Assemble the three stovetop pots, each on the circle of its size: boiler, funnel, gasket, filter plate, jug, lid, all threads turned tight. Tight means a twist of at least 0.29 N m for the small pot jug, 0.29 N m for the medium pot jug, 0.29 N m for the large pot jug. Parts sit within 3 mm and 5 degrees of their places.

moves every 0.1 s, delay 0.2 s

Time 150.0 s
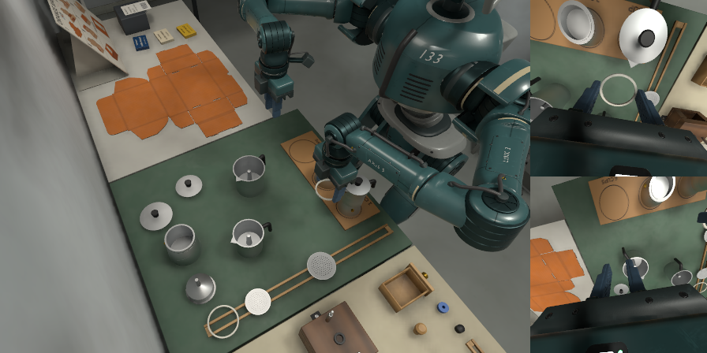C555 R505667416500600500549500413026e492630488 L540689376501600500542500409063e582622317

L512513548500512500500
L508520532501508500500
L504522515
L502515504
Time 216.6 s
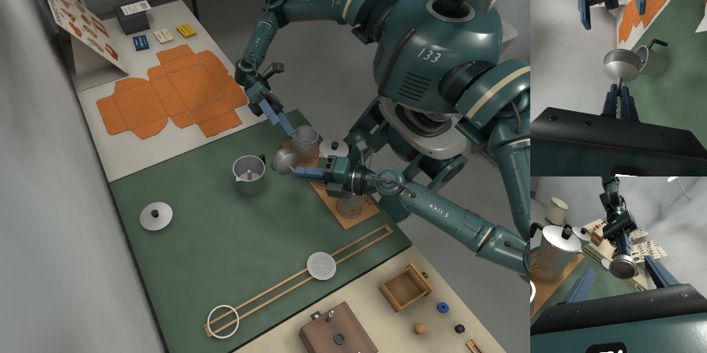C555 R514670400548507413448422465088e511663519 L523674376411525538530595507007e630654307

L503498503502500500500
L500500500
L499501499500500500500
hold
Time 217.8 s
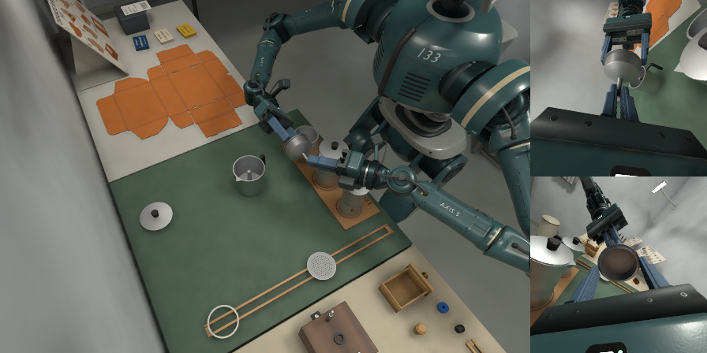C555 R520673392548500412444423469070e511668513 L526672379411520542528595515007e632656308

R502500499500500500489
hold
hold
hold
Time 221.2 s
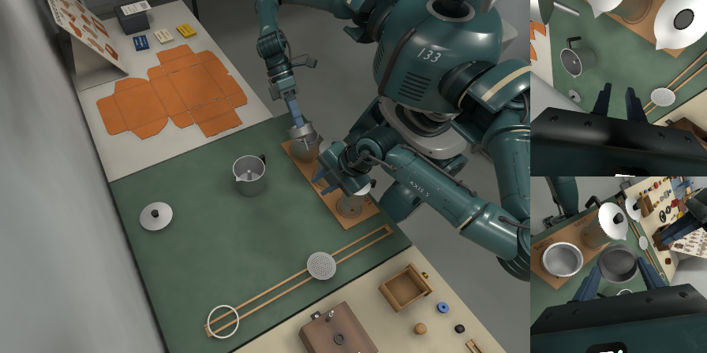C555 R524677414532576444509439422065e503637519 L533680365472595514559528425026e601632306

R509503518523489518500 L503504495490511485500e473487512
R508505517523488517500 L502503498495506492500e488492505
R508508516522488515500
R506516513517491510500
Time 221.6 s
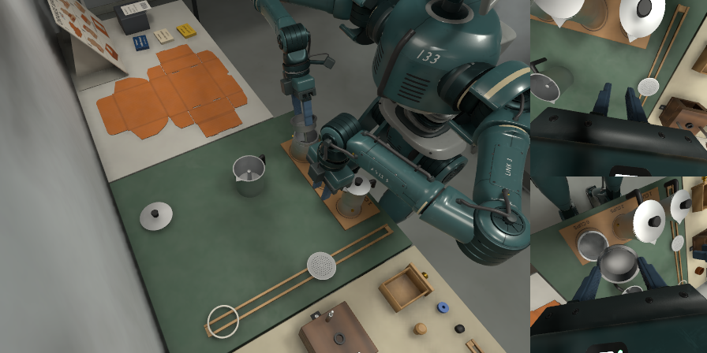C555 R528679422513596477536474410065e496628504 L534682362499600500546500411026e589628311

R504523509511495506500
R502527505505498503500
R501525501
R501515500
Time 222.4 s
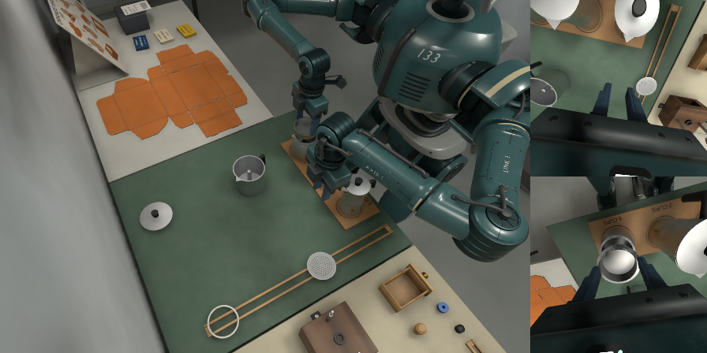C555 R530692427500600500548500412065e494631493 L534682363500600500546500411026e589628311

L500500499
hold
L500500499
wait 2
R501504501501500497500
R503508502503500495500
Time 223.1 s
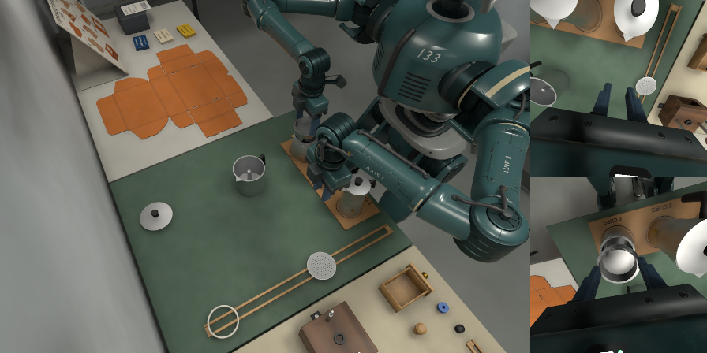C555 R530692427500600500548500412065e494631493 L534682362500600500546500411026e589628311

R503509502503500495500
R503508501503500495500
R502506501
R501504500
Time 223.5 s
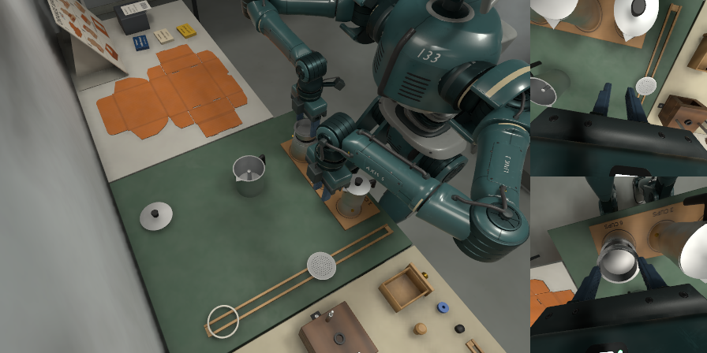C555 R531695428506600504548500412065e494634493 L534682362500600500546500411026e589628311

R500503500
R499503499
R499502500499500501500
R500502500498500503500
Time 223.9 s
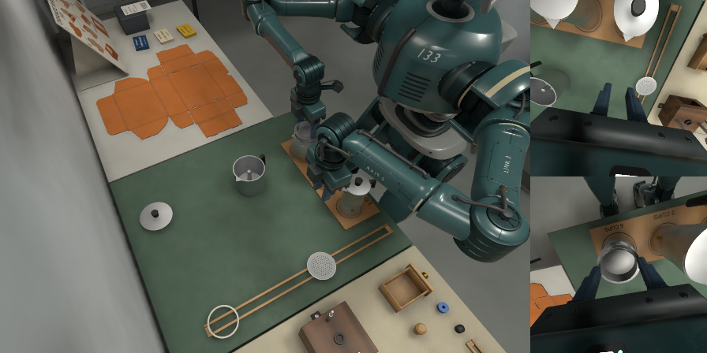C555 R532697428508600505548500412065e494635493 L534682362500600500546500411026e589628311

R501502501497500505500
R501502501497500506500
R501501500498500504500
hold
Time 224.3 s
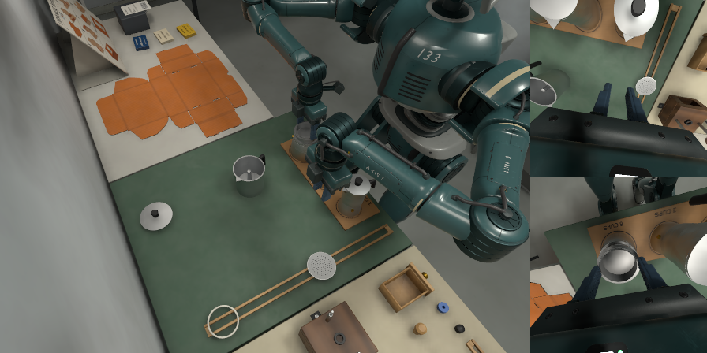C555 R532698428504600502548500412065e494635493 L534682362500600500546500411026e589628311

R500500500
hold
hold
R500504500
R500508500
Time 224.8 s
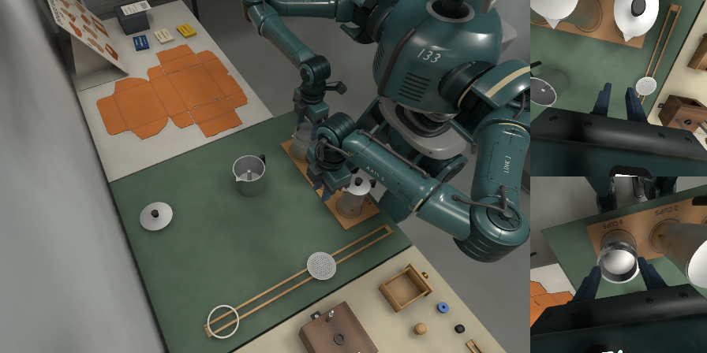C555 R532698428500600500548500412065e494635493 L534682362500600500546500411026e589628311

R500509500
R500508500500500500512
R500506500
R500502500
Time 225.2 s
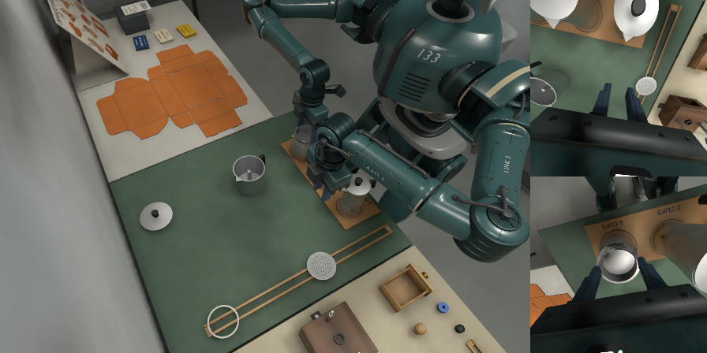C555 R532702428500600500548500412069e494637493 L534682362500600500546500411026e589628311

hold
R500497500 L500500500500498500540
R500482500 L500500500500487500540
R500467500 L500500500500475500540
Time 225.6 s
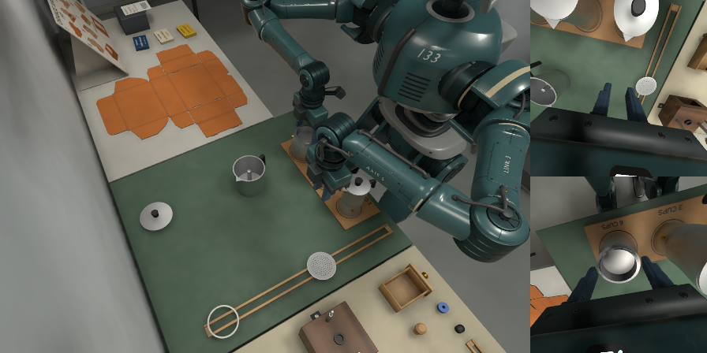C555 R532702428500600500548500412077e494637493 L534682362500600500546500411027e589628311

R500465500 L500500500500466500540
R500472500 L500500500500461500540
R500485500 L500500500500459500500e499497501
R500495500 L500500500500459500500
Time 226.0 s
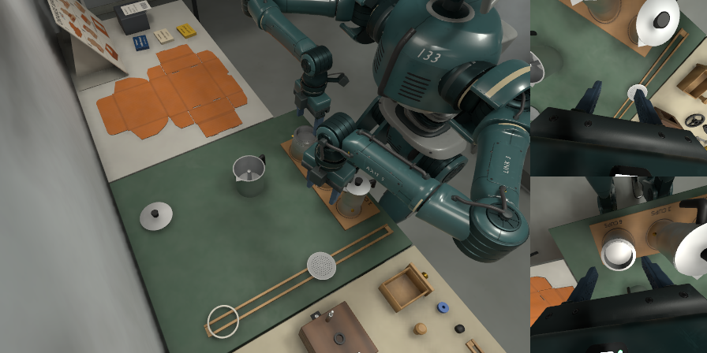C555 R532688428500600500548500412077e494630493 L534682362500600500582500442067e589628311

L500500500500464500500
R500500500 L500500500500470500500
L500500500500482500500
hold
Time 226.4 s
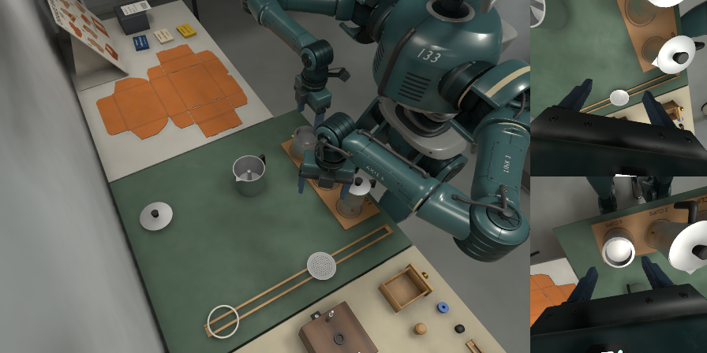C555 R532687428500600500548500412077e494629493 L534682362500600500600500493089e589628311

hold
B500500499
B500500492
B500500479
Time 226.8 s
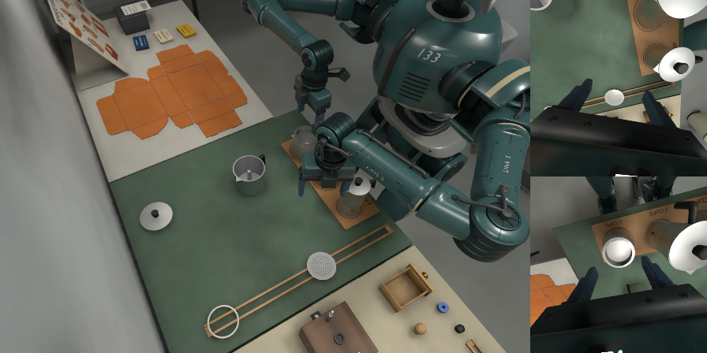C555 R532687428500600500548500412077e494629493 L534682362500600500600500498089e589628311

B500500464
B500500452
B500500441
B500500434
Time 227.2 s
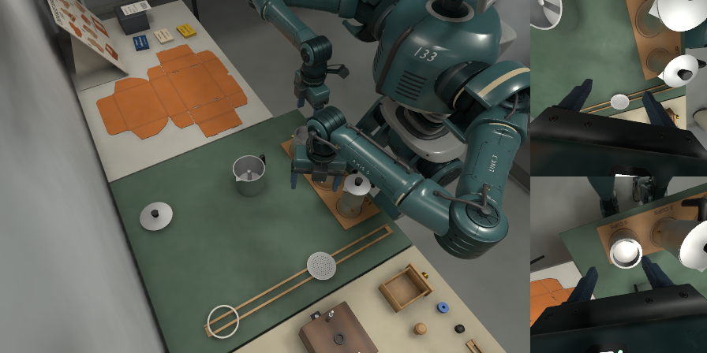C555 R531687436500600500539500408077e500629504 L527682370500600500599500488089e577628313

B500500429
B500500427
B500500430
B500500436
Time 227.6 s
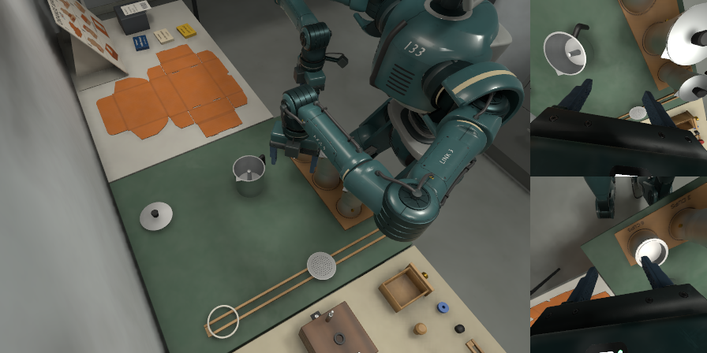C555 R532687450500600500522500402077e512629520 L516682386500600500596500470089e558628320

B500500444
B500500455
B500500468
B500500484
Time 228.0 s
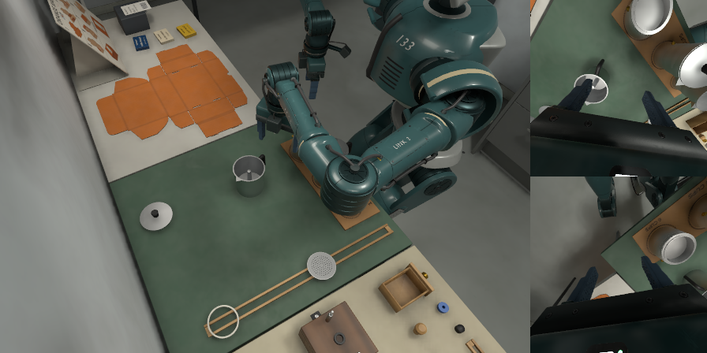C555 R536687465500600500502500400077e533629540 L508682405500600499588500452089e533628334

hold
hold
R494492514500500500493 L494505480 B500500500
R488485530 L487510459
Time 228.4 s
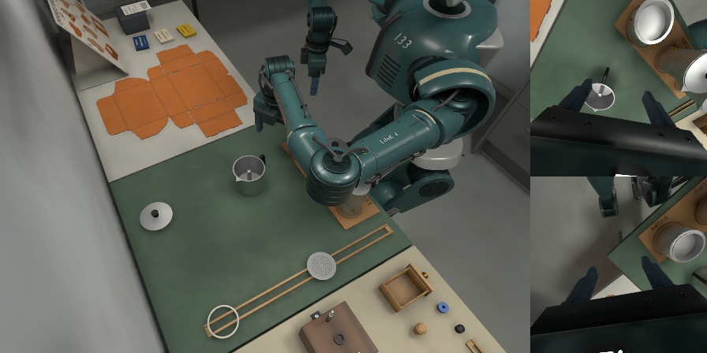C555 R537687467500600500499500400077e536629542 L507682408500600500586500449089e530628336

R484485541 L483513446
R482489545 L481514441500501500500
R484496539 L481516438
R489502526 L481516439e528503477
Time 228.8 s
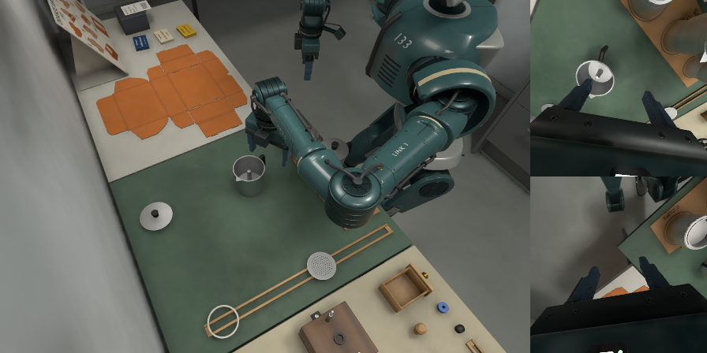C555 R531681483500600499499499400070e550627556 L500687387500600500586500449089e541631323

R494503513 L480516438e524501482
L480515439e519502487
L481516438e517502489
L481516439499501501500
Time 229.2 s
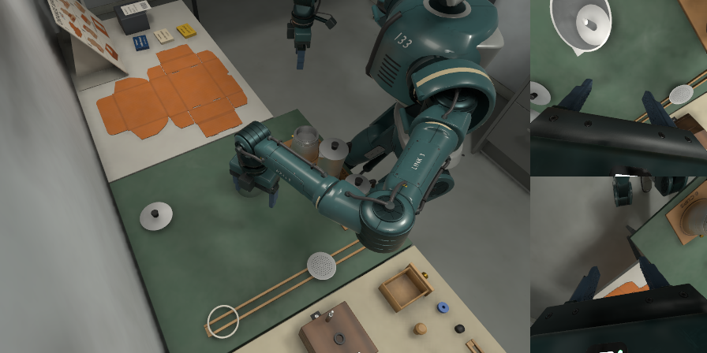C555 R528682490500600500499500400070e556628560 L492694360501600500586500449089e552632315

L481516440
L481517440
L481518440
L480519440500501500500
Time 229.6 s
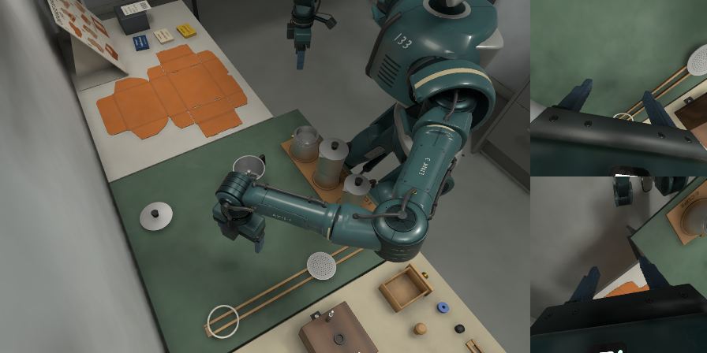C555 R528682490500600500499500400070e556628560 L484701333500600500585500448089e555634313

L481520443
L482520447
L485519457
L489518469
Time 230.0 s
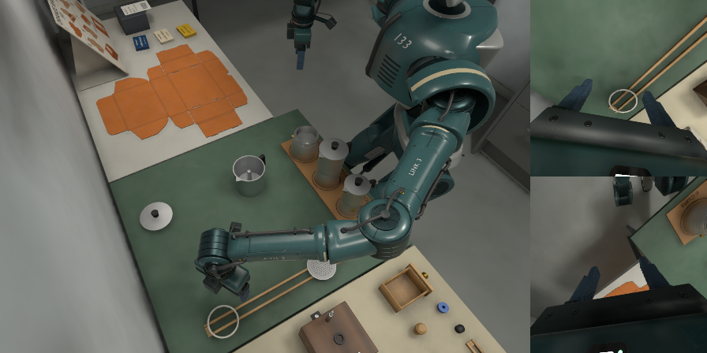C555 R528682490500600500499500400070e556628560 L476710308501600501585500447089e548639318

L493512485
L496505496
hold
hold
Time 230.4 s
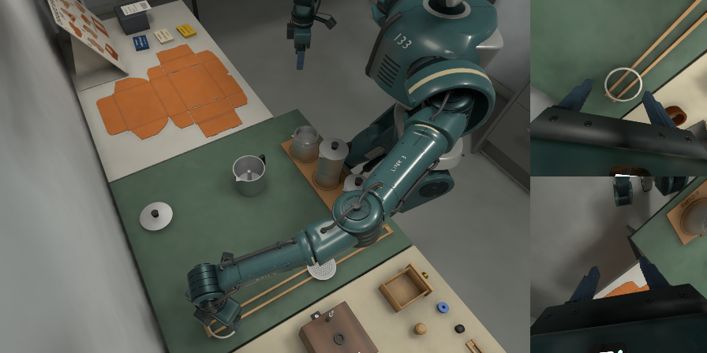C555 R528682490500600500499500400070e556628560 L473715299500600501585500447089e542643324

hold
hold
hold
L500499501
hold
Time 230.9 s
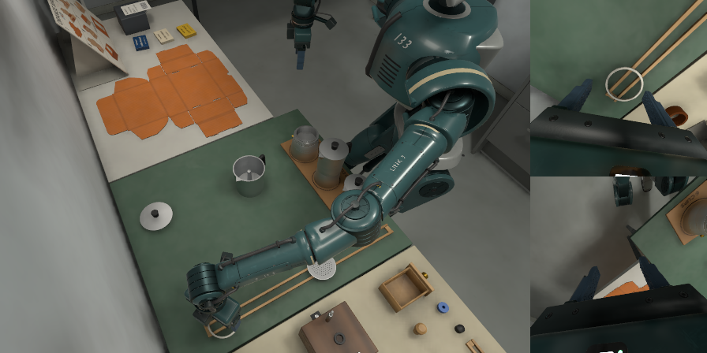C555 R528682490500600500499500400070e556628560 L473715299500600500585500447089e542643324

L500500501
hold
hold
L504509496
L508517493
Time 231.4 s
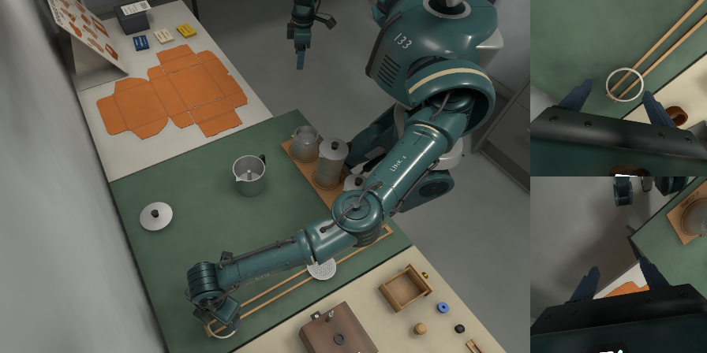C555 R528682490500600500499500400070e556628560 L473715300500600500585500447089e542643324

R500500500 L506518495
L503513498
L501507500
hold
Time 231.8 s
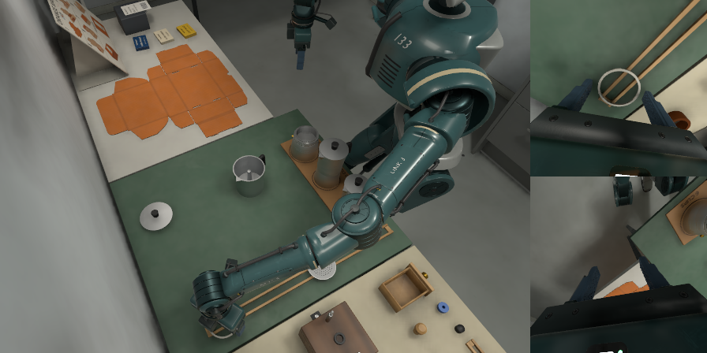C555 R528682490500600500499500400070e556628560 L475721298500600500585500447089e543646324

hold
L500500499499500500482
hold
hold
hold
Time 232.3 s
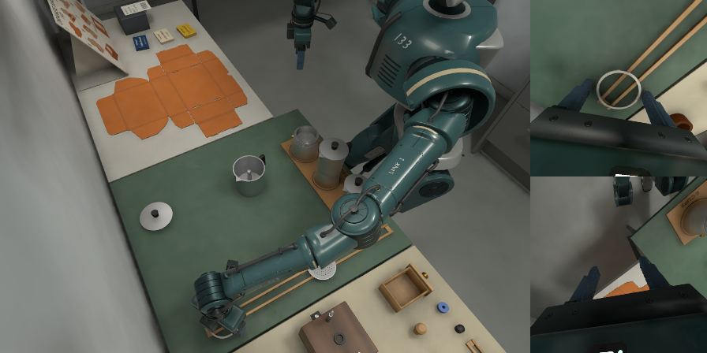C555 R528682490500600500499500400070e556628560 L475722298500600499585500447083e543646324

hold
hold
R489495511 L504486510501503500494e512486487
R478492523 L509473522501506500500
R472494531 L516473534500511500500
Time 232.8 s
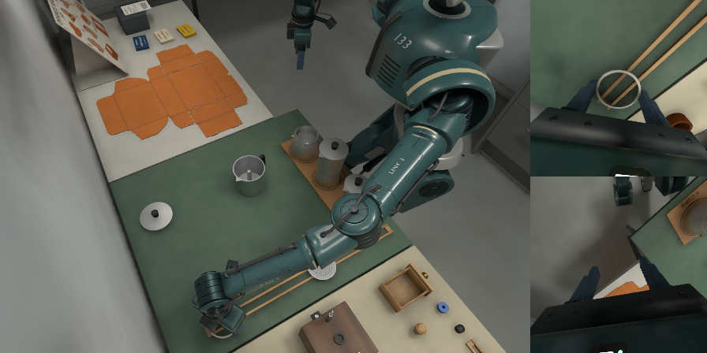C555 R527682490500600500499500400070e557628561 L475722298500600500585500447075e544644322

R469499534 L520480543500515500500
R473503529 L523485549501518499500
R481507520 L524487553501520499500
R489507512 L525488556501521499500
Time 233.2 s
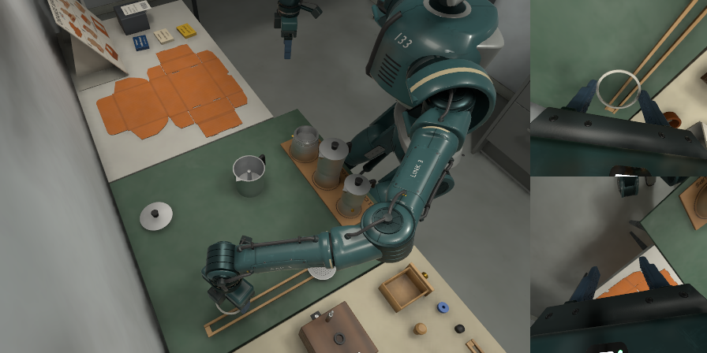C555 R515680504501600500499500400070e561628563 L482711314499600499574500432074e557637312

L526489557501520499500e509494495
L525490557500520500500e503494498
L524491557500521500500e497495501
L523492557501521499500e492500504
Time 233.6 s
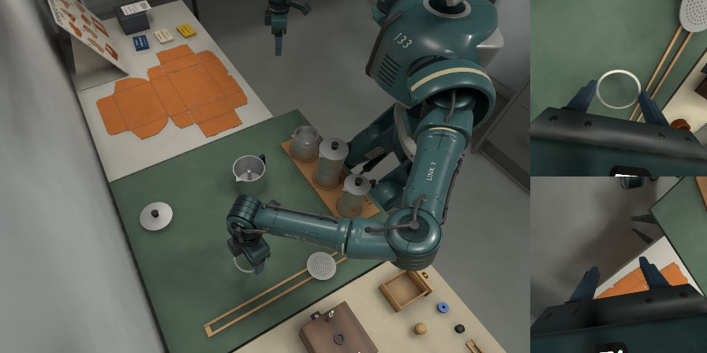C555 R511682508500600500499500400070e562629564 L493706338500600499550500413074e561635310

L522492558501521499500e486500507
L522492559501521499500
L521491558500520500500
L521492558500520500500
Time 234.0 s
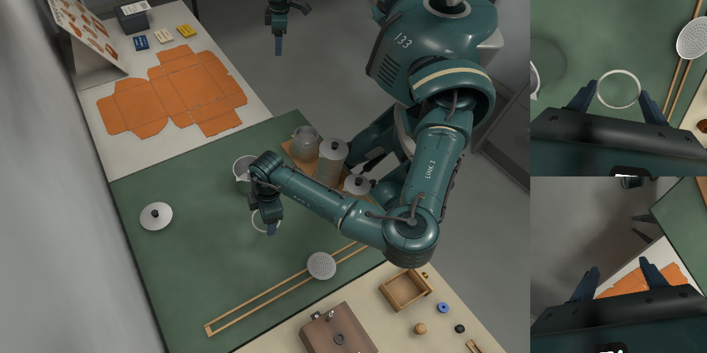C555 R511682508500600500499500400070e562629564 L503702362499600499521500402074e556634312

L520493559501521499500
L519493559501521499500e464499528
Re500497500 L519493557500520500500e463498533
L518492557500520500500
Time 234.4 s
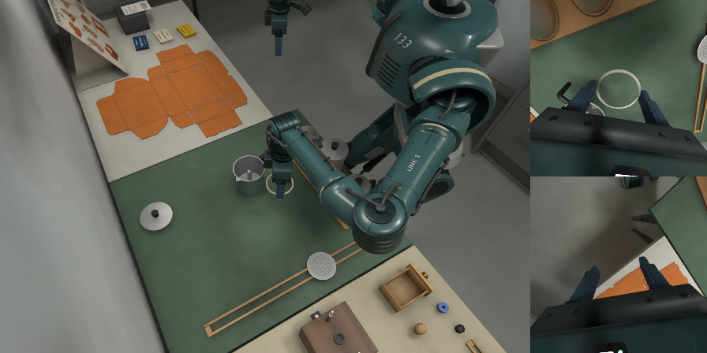C555 R511682508500600500499500400070e562629564 L512699388500600500490500401074e542635322

L518493558501520500500
L518494558501520500500
L518494559500520500500
L517494559500520500500e474499558
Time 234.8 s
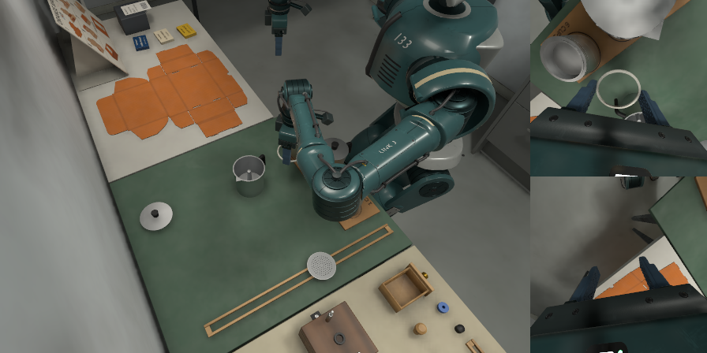C555 R511682508500600500499500400070e562628564 L520696413499600500460499408074e527636341

L517494559500520500500e479497560
L518495559501520500500e485498562
L518496558501520500500e491499562
L517496558501520500500e496499560
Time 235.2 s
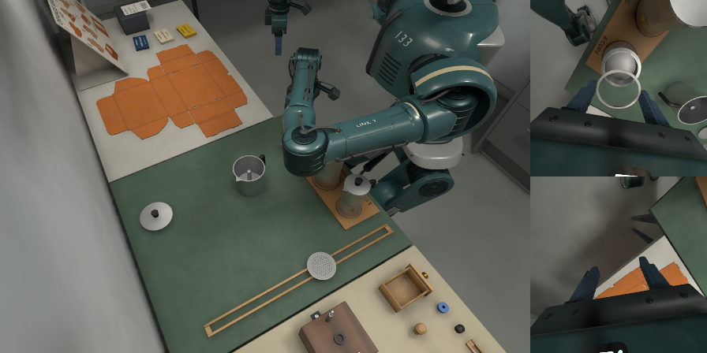C555 R511682508500600500499500400070e562628564 L528693439499600499434499425074e517635368

L517498558501520500500e501499559
L514502549501516500500
L510506534501510500500
L505507518501505500500
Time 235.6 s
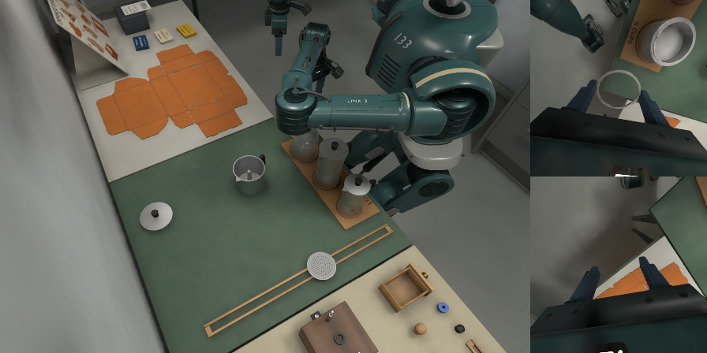C555 R511682508500600500499500400070e562629564 L536692464500600500415499447074e517635393

L502504507
L500501501
hold
hold
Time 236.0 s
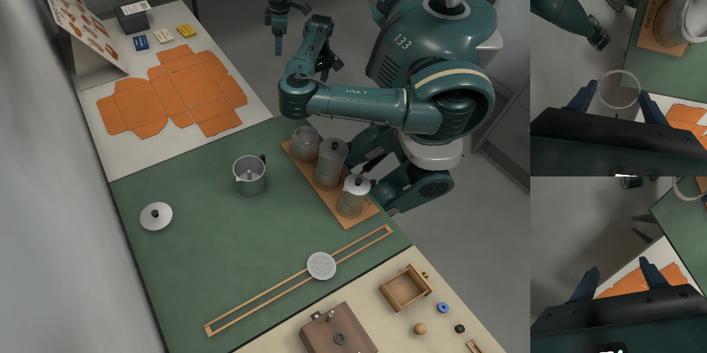C555 R511682508500600500499500400070e562629563 L538694470500600500412500453074e518636398

hold
hold
L500500499
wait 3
B500500505
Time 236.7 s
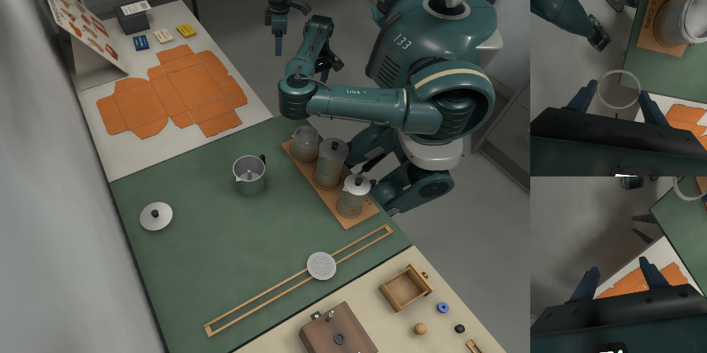C555 R511682508500600500499500400070e562629564 L538694470500600500412500453074e518636398

B500500516
B500500531
B500500545
B500500557
B500500565
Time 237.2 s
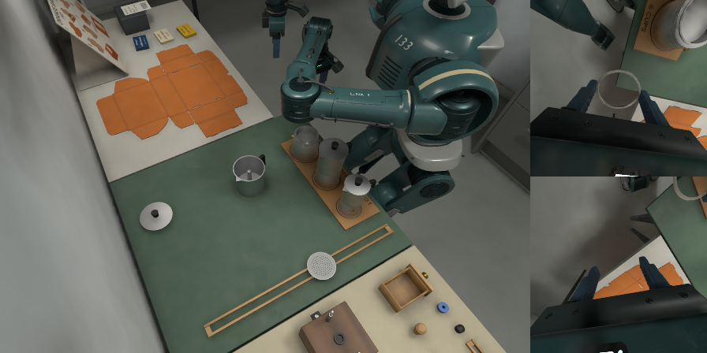C555 R506682501500600500505500400070e551629559 L536694466500600500415500447074e522636390

B500500570
B500500573
B500500571
B500500566
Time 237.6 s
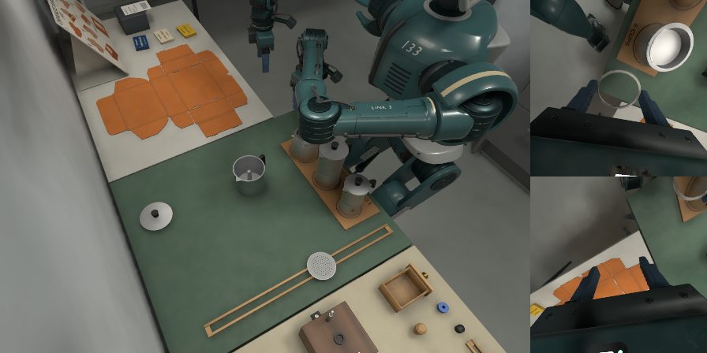C555 R496682480500600500525500403070e527629545 L531694450500600500427500431074e534636373

B500500558
B500500547
B500500534
B500500520
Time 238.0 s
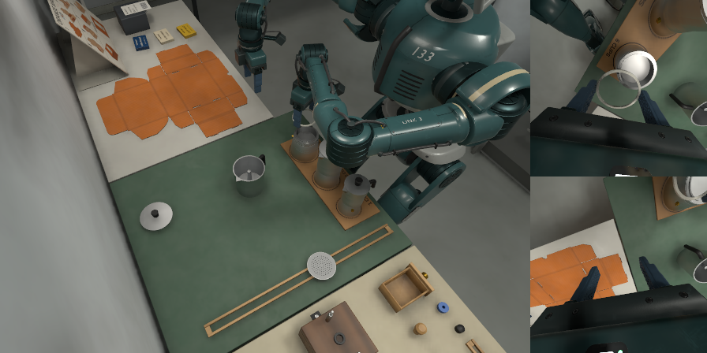C555 R490682459500600500542500409070e512629532 L530694437500600500440500420074e544636363

hold
hold
hold
hold
